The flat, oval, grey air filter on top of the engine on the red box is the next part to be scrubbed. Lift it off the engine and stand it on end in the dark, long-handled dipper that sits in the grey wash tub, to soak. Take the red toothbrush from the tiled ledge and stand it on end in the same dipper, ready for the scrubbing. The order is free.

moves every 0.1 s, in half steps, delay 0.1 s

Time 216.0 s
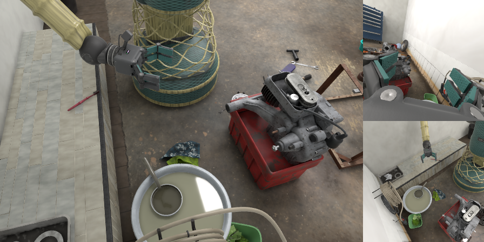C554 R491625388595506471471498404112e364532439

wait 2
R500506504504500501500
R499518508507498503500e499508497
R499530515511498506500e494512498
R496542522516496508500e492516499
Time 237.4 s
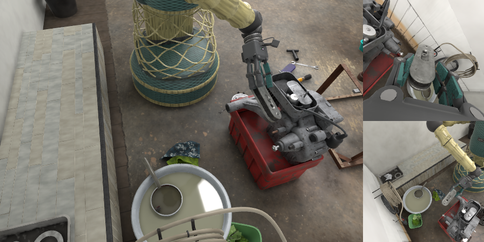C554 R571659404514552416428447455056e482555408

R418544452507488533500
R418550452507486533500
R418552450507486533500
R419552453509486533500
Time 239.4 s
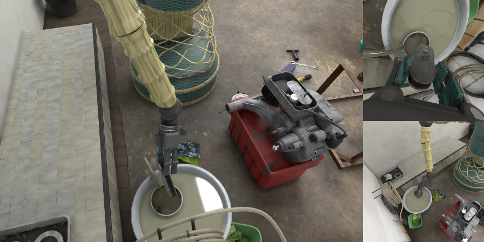C554 R488717353493582443540450423056e456556403

R482516491502494505500
R494506498501498503500
hold
R500498500
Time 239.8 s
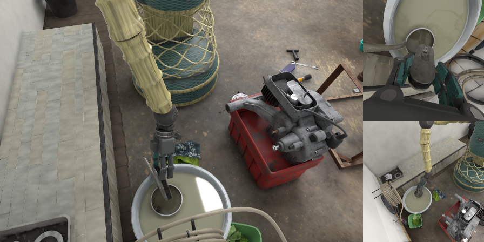C554 R484720351493583445545453424056e457559402

hold
R501508496
R506522489
R511542481
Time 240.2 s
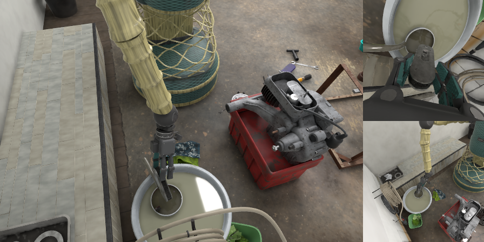C554 R485723350493583445545453424056e458561402

R516560474498498499500
R515568478
R509568486
R504556495
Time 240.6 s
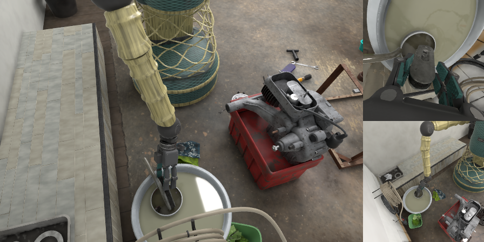C554 R487735346493583445545453424056e460572401

R500544500
R499534502
R499530502
R499528502
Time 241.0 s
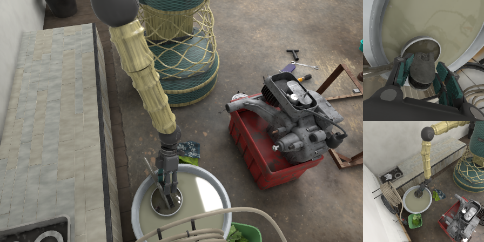C554 R488744345494583444545453424056e461582401

R499526504
R499518502
hold
R500500500
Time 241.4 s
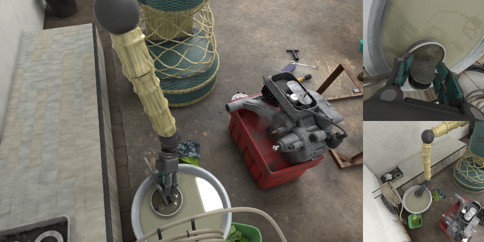C554 R487749346494583444545453424056e461588401

hold
hold
R502500501500500500510
R502500501500500500507
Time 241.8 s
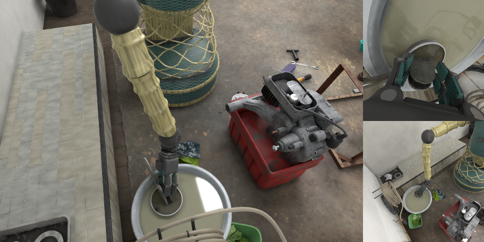C554 R487749346494583444545453424058e461588401

hold
hold
R497494501505496493500
R494486504511490483500
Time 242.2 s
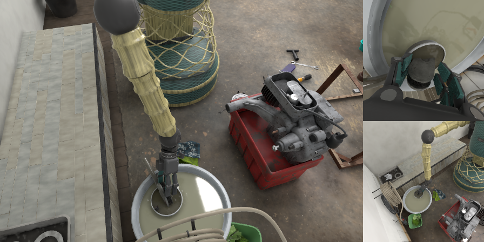C554 R488749346494583444545453424063e461588401

R490474509511488481500
R487464517507492486500
R487452523
R484440526501498496500
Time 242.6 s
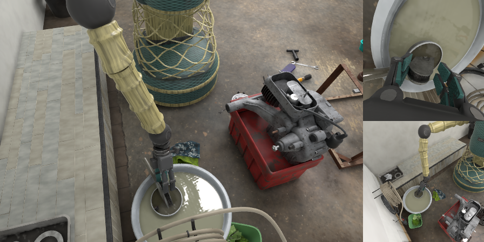C554 R485742349507586450545452424063e444580399

R482430530501498498516
R479424533
R481416534497500501536
R483410528492502499500
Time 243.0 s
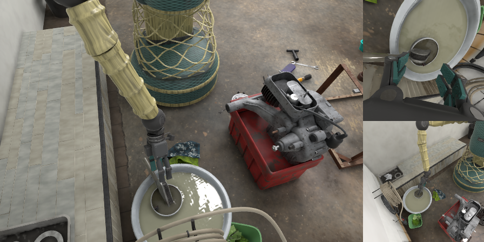C554 R481728355508586450545452425085e437569400

R485410522488502498516
R489418519488500498500
R493432514489500500500
R494450511492500499500
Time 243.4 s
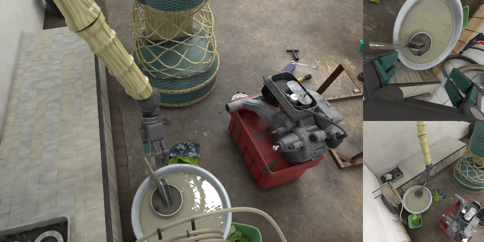C554 R478708360509581442544444429112e427551404

R495470507494500500500
hold
hold
hold
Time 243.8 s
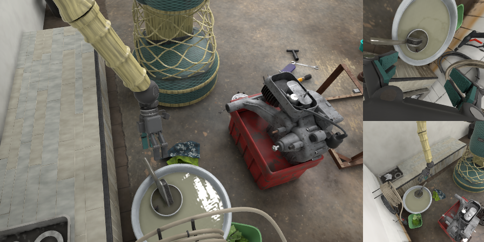C554 R478704361509579440544442431112e424549405

hold
hold
hold
hold
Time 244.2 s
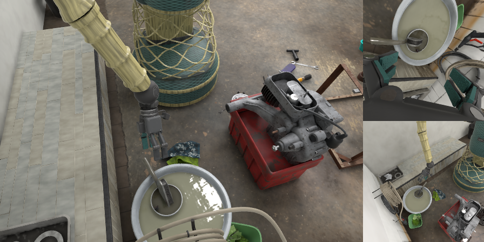C554 R478704361509579440544443431112e424549405

hold
hold
hold
hold
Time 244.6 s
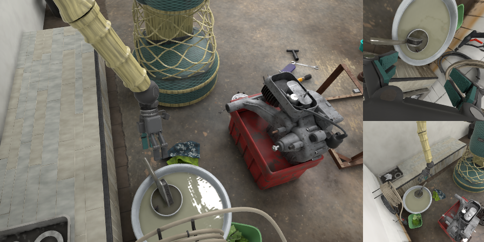C554 R478704361509579440544443431112e424549405

hold
hold
hold
hold
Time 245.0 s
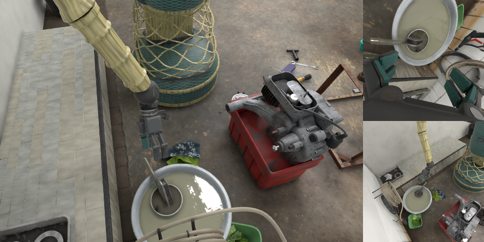C554 R478704361509579440544443431112e425549405

hold
hold
hold
hold
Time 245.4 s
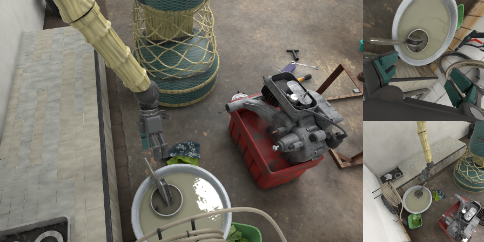C554 R478704361509579440544443431112e425549405

done
